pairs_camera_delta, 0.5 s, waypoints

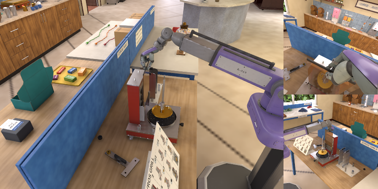R 27 -159 1173, -6 97 25, -98 -10 15, 0, tips 15 39 122, 24 54 121, 6 53 123, -8 29 64, -17 31 56. Base. Camera 1021, -1 -81 -59

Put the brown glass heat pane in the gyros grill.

position x=+2 y=+38 z=+32 rotation rx=+1.2 ry=-5.8 rz=+7.8 thumb thumb_x=+1 thumb_y=+12 thumb_z=-5 index index_x=-1 index_y=-3 index_z=-1 middle middle_x=+0 middle_y=-8 middle_z=-4 ring ring_x=+0 ring_y=+0 ring_z=-1 little little_x=+1 little_y=-1 little_z=+1 | base forward=+0 left=+0 turn_left=+0.0
